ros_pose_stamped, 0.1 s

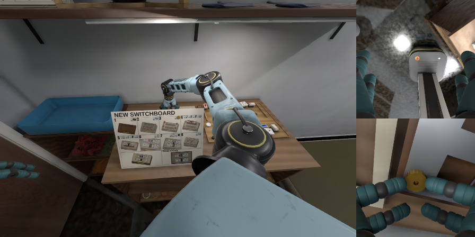R 516 -543 43, 7 -5 -100, 55 83 -1, 18, tips 19 -17 109, 19 18 109, -19 14 107, -19 -14 107. L 523 142 270, 0 0 -100, 0 -100 0, 112, tips 19 66 131, 19 -66 131, -19 -66 131, -19 66 131. Base. Head -54 46. Camera 102 -67 625, 40 -57 -72, -81 -58 0
right_pose: {position: {x: 0.5163, y: -0.5426, z: 0.0431}, orientation: {x: 0.288, y: 0.957, z: -0.015, w: 0.039}}
right_gripper: {position: 0.0185}
right_thumb: {thumb_x: 0.0185, thumb_y: -0.0169, thumb_z: 0.1085}
right_index: {index_x: 0.0186, index_y: 0.0178, index_z: 0.1090}
right_middle: {middle_x: -0.0186, middle_y: 0.0142, middle_z: 0.1073}
right_ring: {ring_x: -0.0186, ring_y: -0.0144, ring_z: 0.1074}
left_pose: {position: {x: 0.5233, y: 0.1419, z: 0.2705}, orientation: {x: -1.000, y: 0.000, z: 0.001, w: 0.001}}
left_gripper: {position: 0.1117}
left_thumb: {thumb_x: 0.0186, thumb_y: 0.0661, thumb_z: 0.1310}
left_index: {index_x: 0.0186, index_y: -0.0661, index_z: 0.1310}
left_middle: {middle_x: -0.0186, middle_y: -0.0661, middle_z: 0.1310}
left_ring: {ring_x: -0.0186, ring_y: 0.0661, ring_z: 0.1310}
base: {forward: 0.0000, left: 0.0000, turn_left: 0.000}
head: {pan: -0.949, tilt: 0.799}

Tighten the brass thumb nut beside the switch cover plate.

right_pose: {position: {x: 0.5061, y: -0.5508, z: 0.0428}, orientation: {x: 0.573, y: 0.818, z: -0.026, w: 0.038}}
right_gripper: {position: 0.0036}
right_thumb: {thumb_x: 0.0185, thumb_y: -0.0145, thumb_z: 0.1079}
right_index: {index_x: 0.0186, index_y: 0.0127, index_z: 0.1069}
right_middle: {middle_x: -0.0186, middle_y: 0.0132, middle_z: 0.1073}
right_ring: {ring_x: -0.0186, ring_y: -0.0140, ring_z: 0.1072}
left_pose: {position: {x: 0.5233, y: 0.1417, z: 0.2706}, orientation: {x: -1.000, y: 0.000, z: 0.001, w: 0.000}}
head: {pan: -0.946, tilt: 0.799}
